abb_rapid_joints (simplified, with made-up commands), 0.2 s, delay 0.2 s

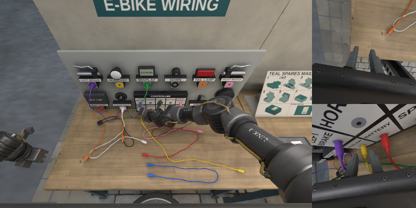R joints 62 -2 -122 54 0 -22 -29, 640 83 862, 61 47 -64, 0 -81 -59, 28. L joints 77 82 -114 119 -52 -21 -66, 321 490 952, 10 -1 -99, -10 -99 0, 28. Torso joints 906. Base. Head 0 52. Camera 126 0 1596, 62 0 -78, 0 -100 0
T_ROB_R: MoveAbsJ [61.9,-2.3,-122.0,53.7,-0.4,-22.4,-29.0], v10, fine, tool0;
T_ROB_R: g_MoveTo 28.3;
T_ROB_L: MoveAbsJ [77.1,81.9,-114.1,119.2,-51.7,-21.2,-65.5], v10, fine, tool0;
T_ROB_L: g_MoveTo 27.6;
Set_torso [906.2];
Set_base [0.0,0.0,0.0];
Set_head [0.0,51.6];

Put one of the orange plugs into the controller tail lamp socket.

T_ROB_R: MoveAbsJ [64.8,1.9,-120.6,73.7,-4.8,-38.1,-24.8], v400, fine, tool0;
T_ROB_L: MoveAbsJ [77.1,82.0,-114.1,119.3,-51.8,-21.2,-65.5], v10, fine, tool0;
Set_base [0.1,0.0,0.0];
